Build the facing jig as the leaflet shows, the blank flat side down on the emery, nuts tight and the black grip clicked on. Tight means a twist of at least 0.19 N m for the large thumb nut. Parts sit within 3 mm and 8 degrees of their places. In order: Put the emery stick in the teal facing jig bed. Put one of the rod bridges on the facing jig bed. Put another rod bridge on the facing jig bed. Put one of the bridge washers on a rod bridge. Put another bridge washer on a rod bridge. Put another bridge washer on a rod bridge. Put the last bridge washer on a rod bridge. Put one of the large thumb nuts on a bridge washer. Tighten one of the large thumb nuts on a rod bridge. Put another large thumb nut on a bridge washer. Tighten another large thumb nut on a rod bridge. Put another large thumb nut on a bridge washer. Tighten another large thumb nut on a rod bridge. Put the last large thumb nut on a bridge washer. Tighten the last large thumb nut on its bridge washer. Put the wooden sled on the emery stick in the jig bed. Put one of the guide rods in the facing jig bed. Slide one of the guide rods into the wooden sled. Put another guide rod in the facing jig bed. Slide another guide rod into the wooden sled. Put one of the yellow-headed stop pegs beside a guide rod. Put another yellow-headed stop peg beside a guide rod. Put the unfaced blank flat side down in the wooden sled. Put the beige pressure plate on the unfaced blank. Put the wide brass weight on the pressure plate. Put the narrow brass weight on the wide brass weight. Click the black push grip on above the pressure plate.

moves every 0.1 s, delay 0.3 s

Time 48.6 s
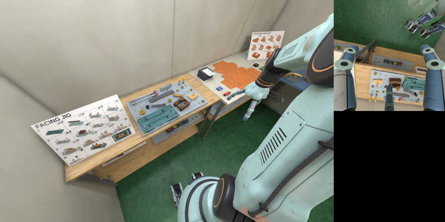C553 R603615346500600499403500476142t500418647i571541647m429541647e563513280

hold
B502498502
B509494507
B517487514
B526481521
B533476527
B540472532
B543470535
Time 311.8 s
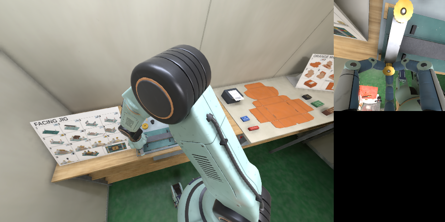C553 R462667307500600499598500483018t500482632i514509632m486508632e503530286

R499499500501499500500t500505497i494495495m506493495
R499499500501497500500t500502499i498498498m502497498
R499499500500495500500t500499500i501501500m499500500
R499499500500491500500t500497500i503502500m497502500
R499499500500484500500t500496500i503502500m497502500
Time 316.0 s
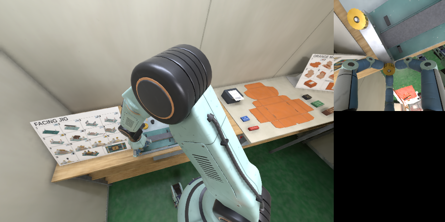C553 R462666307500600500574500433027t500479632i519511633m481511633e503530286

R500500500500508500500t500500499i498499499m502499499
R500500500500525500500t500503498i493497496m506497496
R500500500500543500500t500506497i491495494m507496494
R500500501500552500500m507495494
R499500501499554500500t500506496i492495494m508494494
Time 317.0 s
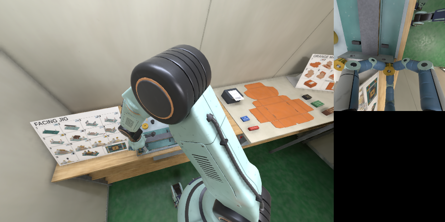C553 R462667307500600500456500410019t500482631i515509632m486510632e503530286

R500499501499553500500
R501500501500554500500
R501500500500554500500
R501499500500554501500
R501499500500553501500
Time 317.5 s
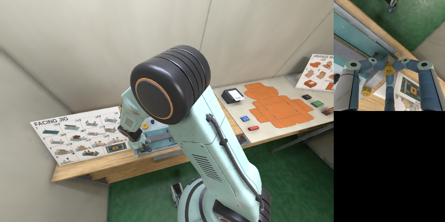C553 R461667307500600500402500480019t500482632i515508632m486509632e503530286

R501499500499553500500
R501499500499554500500m508491494
R501500500500554500500
R501500499500553500500
R501499499500553501500
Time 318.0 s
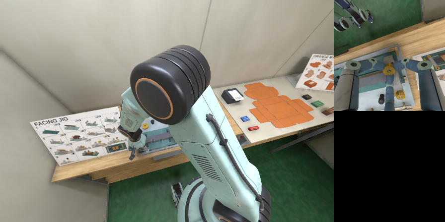C553 R461667307500600500431500573018t500482632i515508632m486509632e503531286

R501499499500553501500
R501500499500555500500
R500500499499554500500
R500499499500554500500
R500499499500553500500
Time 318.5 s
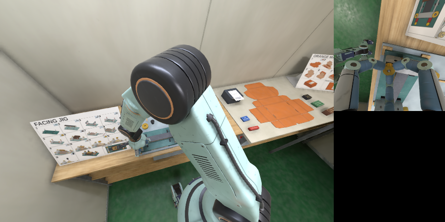C553 R462667307500600500535500594018t500482632i515508632m486509632e503530286

R500500499500553500500
R500500499500553500500m507491493
R499499499500553500500
R499499500500550500500
R499500500500532500500
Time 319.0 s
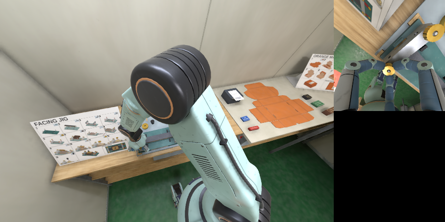C553 R462667307500600500595500530018t500482632i515508632m486509632e503531286

hold
hold
hold
R499499500500498500500t500503498i495497497m504495497
R499499500500496500500t500500501i499500500m501500500
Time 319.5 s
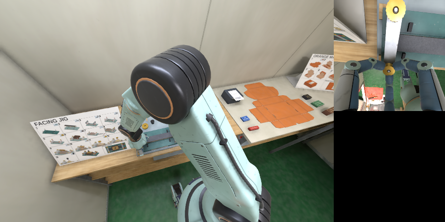C553 R462667307500600500598500482018t500482632i514508632m486508632e503531286

R499500500501491500500t500498500i502501500m498501500
R499500500501483500500t500496500i504502500m497502500
R499500500500469500500
R500500500500455500500
R500500500500449500500m498501500
R500500500500448500500i501500500
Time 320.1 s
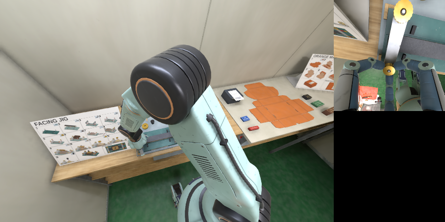C553 R462667307500600500600500502025t500479632i517510633m483510633e503530286

R500500500500448500500
R500500500500448500500
R500500500500449500500
R500500500500449500500
R500500500501449500500
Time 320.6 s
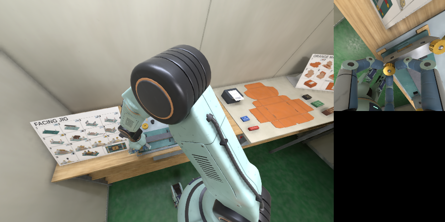C553 R462667307500600500556500583029t500477632i519511633m481511633e503530286

R500500500501449500500
R500500500500449500500
R500500500500448499500
R500500500500448499500
R500500500500449500500
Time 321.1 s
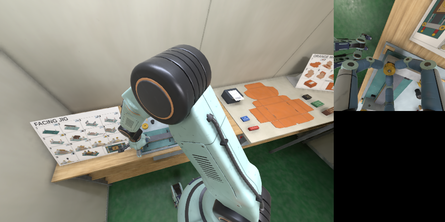C553 R462667307500600500455500590029t500477632i519511633m481511633e503530286

R500500500500449500500
R500500500500448500500
R500500500500449500500
R500500500501448500500
R500500500501448500500
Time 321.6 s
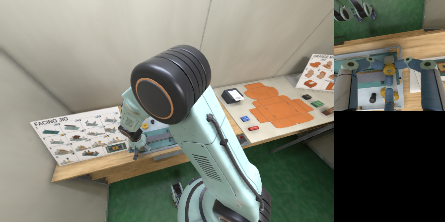C553 R461667307500600500403500523029t500477632i519511633m481511633e503530286

R500500500500449500500
R500500500500449500500
R500500500500449500500
R500500500501449500500
R500500500501452500500
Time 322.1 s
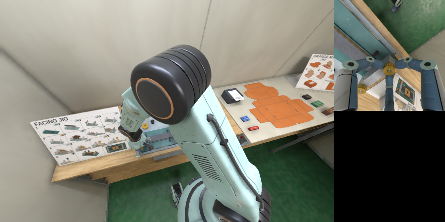C553 R462667307500600500427500432029t500477632i519511633m481511633e503530286

R500500500500469500500
hold
hold
hold
R500500500500501500500t500505500i496498500m504497500
